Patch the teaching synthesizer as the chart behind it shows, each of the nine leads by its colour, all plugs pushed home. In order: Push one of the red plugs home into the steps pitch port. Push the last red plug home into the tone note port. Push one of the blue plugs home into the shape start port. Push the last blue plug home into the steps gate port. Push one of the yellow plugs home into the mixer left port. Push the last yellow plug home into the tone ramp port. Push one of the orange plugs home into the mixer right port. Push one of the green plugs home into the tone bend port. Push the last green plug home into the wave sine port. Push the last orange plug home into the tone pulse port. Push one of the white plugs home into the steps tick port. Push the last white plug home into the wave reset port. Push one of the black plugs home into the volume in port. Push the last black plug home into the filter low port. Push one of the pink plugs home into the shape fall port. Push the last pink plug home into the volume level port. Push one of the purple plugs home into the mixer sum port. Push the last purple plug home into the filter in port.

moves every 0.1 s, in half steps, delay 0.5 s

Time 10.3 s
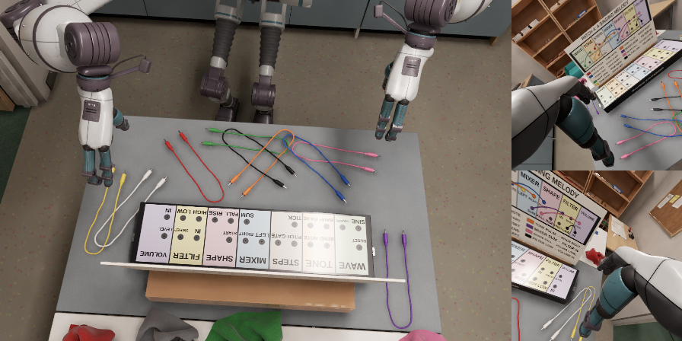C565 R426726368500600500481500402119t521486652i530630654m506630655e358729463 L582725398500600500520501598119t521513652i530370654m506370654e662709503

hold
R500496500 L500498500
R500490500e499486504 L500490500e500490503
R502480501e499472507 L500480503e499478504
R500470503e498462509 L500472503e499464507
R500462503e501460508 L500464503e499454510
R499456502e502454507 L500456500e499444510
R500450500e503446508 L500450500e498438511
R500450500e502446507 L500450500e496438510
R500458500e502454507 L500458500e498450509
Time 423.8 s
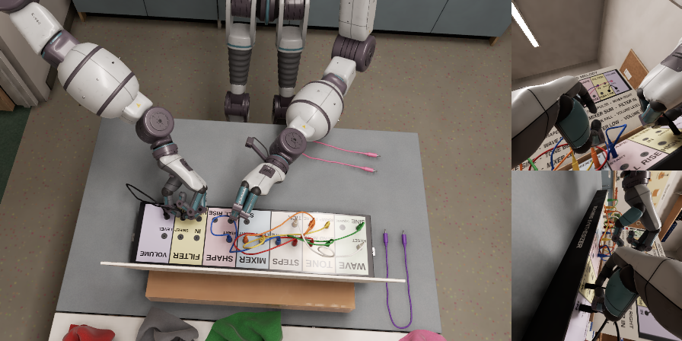C565 R458780346477556421594493468000t522547632i528568634m509555580e365687450 L492762340452544424514589543007t524461633i526422635m509446593e585777486

R507480517t500497500i499504500 L508420499e602450417
R509468524i500500501 L510414501501500498500e597442414
R509462529t500501500i500499500 L511420502504502498500
R510456531i500499500e489468506 L517424505505502497500
R515458532503502500500 L525432508508500497500
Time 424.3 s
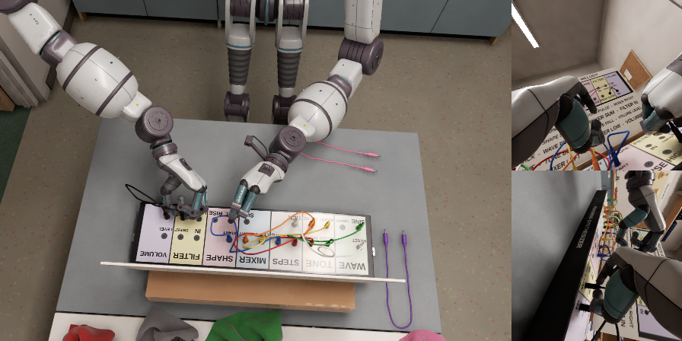C565 R458779347477557421594493468007t524539633i526578635m509554592e364686451 L492755340452544424514589543007t524461633i526422635m509446593e595774478

R527464527507506498500 L533444511510500495500
R539476526511510496500 L542452513512502495500
R555494525517516493500 L549464514515502492500
R568506525522520490500e543500436 L555474513515500492500e582422471
R575512526526524488500e552504429 L556482515518500492500e579422479
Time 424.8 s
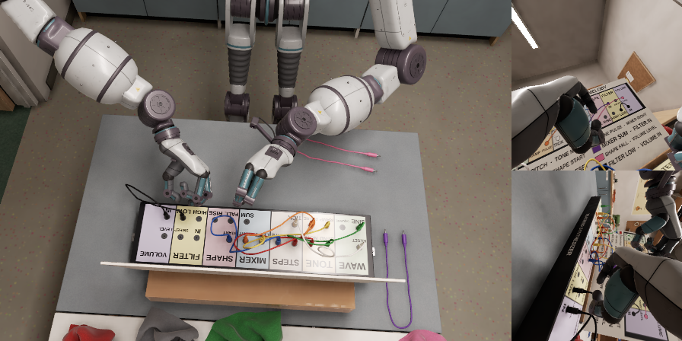C565 R461769354477556421594493468007t524539633i526578635m509554593e362681453 L495736341453547426516588546007t524461633i526422635m509446593e614761461

R578512526526526488500e556510430 L562488517519502490500e579420489
R580514527526526486500e560518435 L574492522522502487500e589408499
R578516529524524484500e559522442 L588496527526502486500e598392504
R577514528523524483500e556526448 L600496529529502485500e601376512
R577514528523524483500e557530454 L604496530531502482500
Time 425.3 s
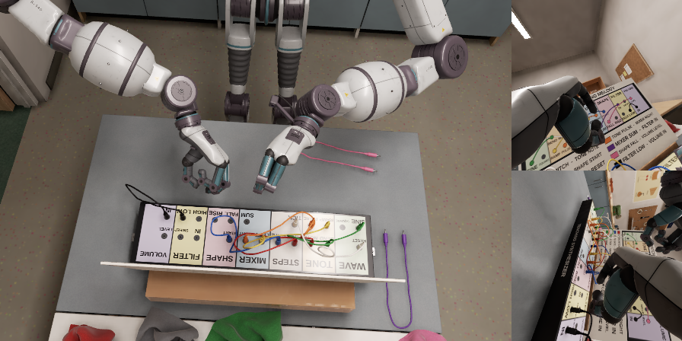C565 R476767362471570435588493453007t524539633i526578635m509554593e370678441 L509726346456560433521579557007t524461633i526422635m509446593e638740451

R575514526521524482500e556534461 L607494530530504481500
R575516526520526480500e553538467 L604494530530504481500
R574518528518526479500e552544471 L604498530531504480500
R574516528517524478500e548546478 L604496530531504480500
R573516527518524476500e546548484 L604498530531504480500
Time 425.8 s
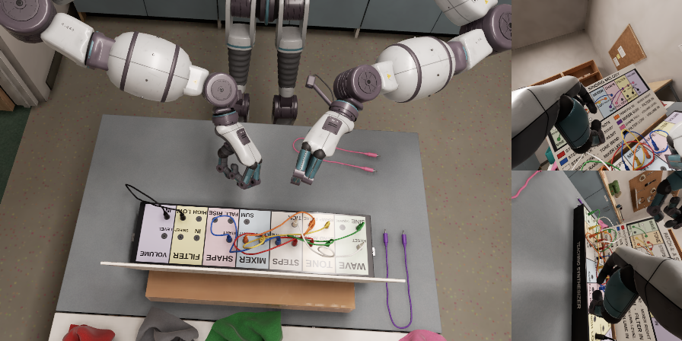C565 R496771371470587460574495433007t524539633i526578635m509554593e385684426 L533726353465579449531561573007t524461633i526422635m509446593e662712454

R573516527515524476500e545550489 L604498530530506478500
R573518529514524475500e543556493 L601500530530506478500
R571518531514524475500e542558497 L597502529528506480500
R571516528512526474500e541560502 L585504524524506481500
R571516528510526474500e542564507 L569504518519504485500
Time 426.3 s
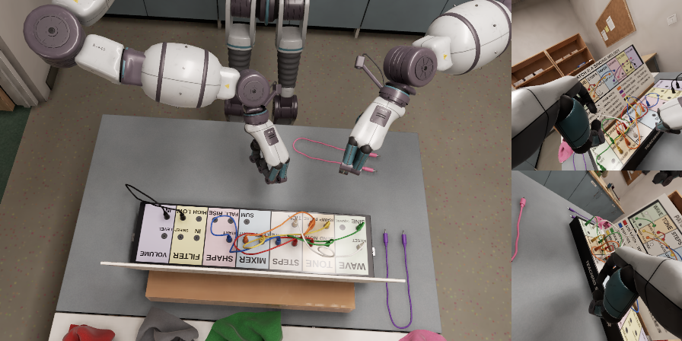C565 R516776379482597483555496417007t524539633i526578635m509554593e399695419 L561726363480594473542533585007t524461633i526422635m509446593e679683465

R571520531508524473500e542568513 L546504511513502488500
R571520531508524473500e542568519 L527504505509502492500
R571518531505524473500e544570523 L511502502
R570518530504526471500e543572527
R570522535504526471500e545576534
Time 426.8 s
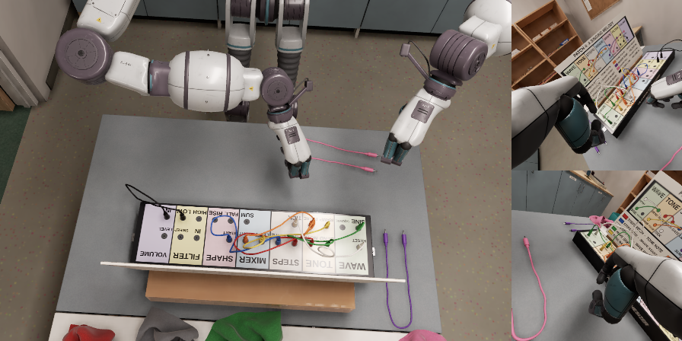C565 R535780387500600497535497407007t524539633i526578635m509554593e408707418 L584727371494600493549509587007t524461633i526422635m509446593e684672475

R572520534502526470500e548576537
R572520534500524470500e551574542
R570522535498524472500e554576548
R572520536497526470500e559574552
R570522535495526472500e559570554
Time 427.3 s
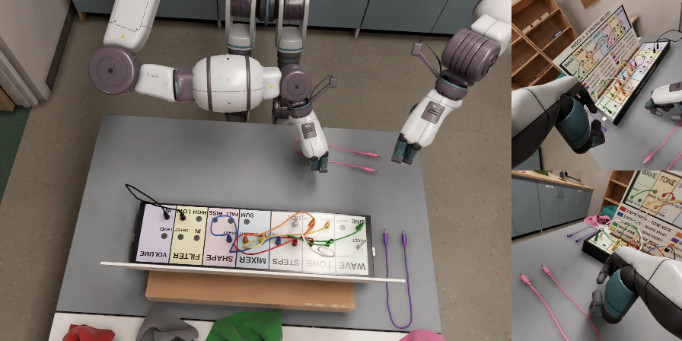C565 R557785396528596501510498400007t524539633i526578635m509554593e422730425 L589728372499600499550501586007t524461633i526422635m509446593e684671477

R563520531496522475500e554562553
R553514528496518480500e547550547
R535512520496514486500e535534533
R522508511497508492500
R510504504498504496500
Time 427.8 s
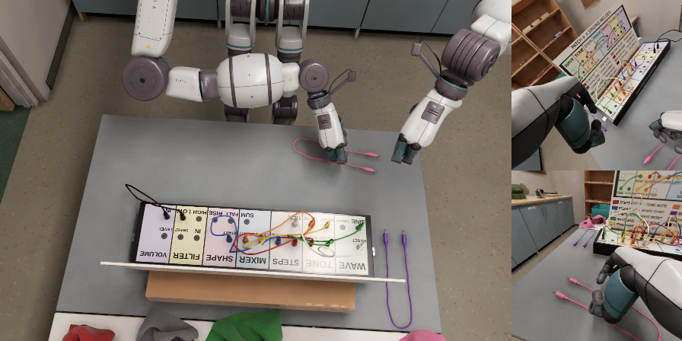C565 R575789404549587493488499401007t524539633i526578635m509554593e434745434 L589727372499600499550502587007t524461633i526422635m509446593e684671477

hold
hold
hold
R507506498500498500500t500496500i500503500
R515514495500496500500
